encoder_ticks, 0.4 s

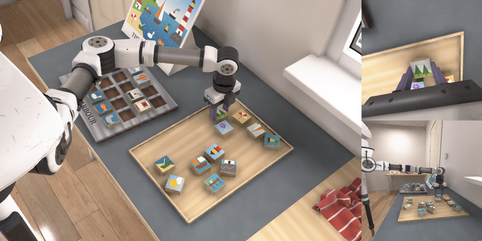R joints -38 84 91 88 96 89 -133, 801 -64 30, 0 0 -100, 99 -13 0, 44. Torso joints 586. Base. Camera 100 -552 982, 47 44 -76, 71 -71 3
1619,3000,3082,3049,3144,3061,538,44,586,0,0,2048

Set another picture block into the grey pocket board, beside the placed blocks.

1618,3024,3057,3054,3120,3086,538,34,586,0,0,2048
